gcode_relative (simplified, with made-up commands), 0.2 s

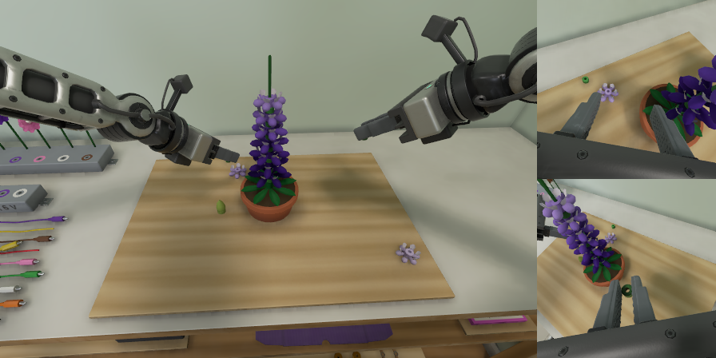R 452 -244 237, 61 43 -67, 57 -82 0, 14. L 577 -4 141, 47 -57 -67, -77 -64 0, 64. Base. Head -11 42. Camera 122 -16 460, 73 -14 -67, -19 -98 0

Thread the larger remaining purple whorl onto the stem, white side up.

T1 G91 G1 X12.3 Y26.7 Z36.9 A-0.3 B0.2 C3.5 S11.6
T2 G91 G1 X30.4 Y-13.3 Z-34.4 A0.0 B0.1 C3.1 S64.0
